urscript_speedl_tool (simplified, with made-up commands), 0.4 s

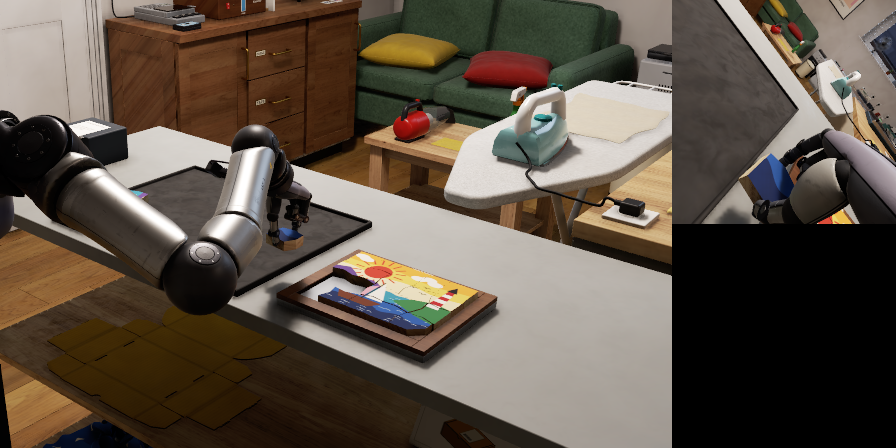R -63 601 1362, -1 100 1, 56 0 83, 27, tips 12 12 104, 13 64 105, 6 38 52, -9 36 47. Base. Camera 1522, 1 39 92, 100 -3 0

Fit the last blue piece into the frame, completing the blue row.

speedl(in_tool([-0.139, -0.076, 0.030, 0.00, 0.00, -0.24]), a=5)
rq_move(219)
set_thumb([0.000, 0.000, 0.000])
set_index([0.000, 0.000, 0.000])
set_middle([0.000, 0.000, 0.000])
set_ring([0.000, 0.000, 0.000])
set_base([0.000, 0.000, 0.000])
